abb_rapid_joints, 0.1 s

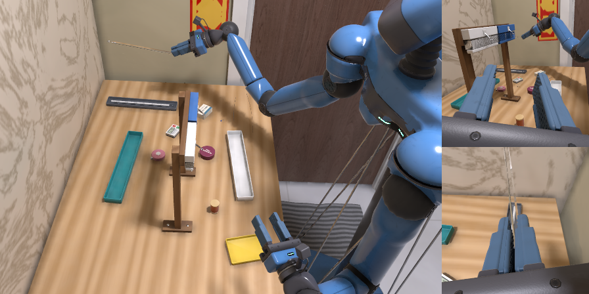R joints 60 38 89 48 -80 128, 542 -698 265, 91 -10 -41, -3 -98 18, 8. L joints 32 -5 135 107 -98 116, 366 143 295, 25 -96 13, -92 -28 -28, 44. Torso joints 591. Camera 603 723 1138, -13 -70 -70, -99 14 5
T_ROB_R: MoveAbsJ [60.5,38.3,89.3,48.5,-80.1,128.0], vmax, fine, tool0;
T_ROB_R: g_MoveTo 7.9;
T_ROB_L: MoveAbsJ [31.6,-5.4,135.3,106.8,-97.8,115.7], vmax, fine, tool0;
T_ROB_L: g_MoveTo 43.9;
Set_torso [590.8];

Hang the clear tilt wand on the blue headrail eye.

T_ROB_R: MoveAbsJ [60.6,30.0,102.5,51.7,-76.2,126.1], vmax, fine, tool0;
T_ROB_R: g_MoveTo 5.8;
T_ROB_L: MoveAbsJ [30.6,-6.6,133.6,108.0,-94.5,116.7], vmax, fine, tool0;
T_ROB_L: g_MoveTo 38.4;
